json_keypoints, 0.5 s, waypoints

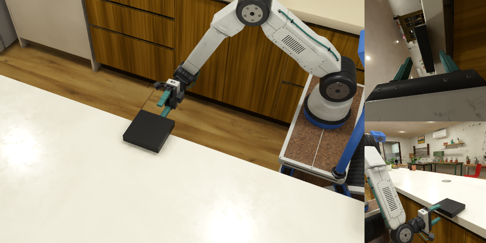R 801 298 18, 1 100 0, 0 0 -100, 70. Camera 289 1279 1240, 26 -60 -76, -91 -40 1
{"arm": {"points": [799.7, 177.8, 18.1, 800.9, 297.8, 62.9, 800.6, 297.7, -27.1]}}

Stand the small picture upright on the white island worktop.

{"arm": {"points": [800.5, 239.6, 17.0, 800.3, 359.7, 53.7, 800.6, 359.5, -20.3]}}
